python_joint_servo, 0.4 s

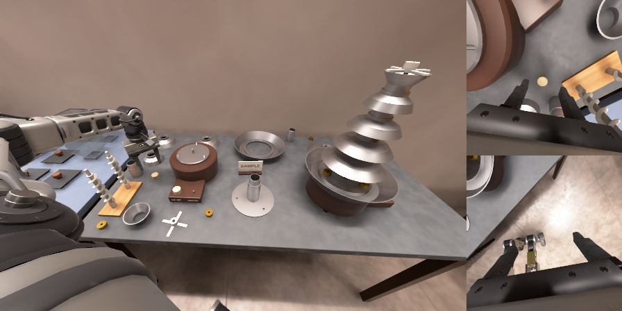R joints 128 66 -111 109 -71 98 -138, 388 -309 307, 0 0 -100, 0 -100 0, 110. L joints 38 86 -51 75 -89 77 -122, 352 595 96, 0 -1 -100, -94 34 0, 60. Torso joints 353. Base. Head 31 38. Camera 114 45 519, 67 41 -61, 52 -85 0
right.servo_j([2.236, 1.146, -1.937, 1.907, -1.240, 1.715, -2.405])
right.gripper.move(0.110)
left.servo_j([0.671, 1.507, -0.888, 1.316, -1.558, 1.353, -2.126])
left.gripper.move(0.060)
torso.move(0.353)
base.move(0.000, 0.000, 0.000)
head.move(0.549, 0.660)

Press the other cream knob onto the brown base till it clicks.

left.servo_j([0.644, 1.416, -0.905, 1.172, -1.594, 1.283, -2.302])
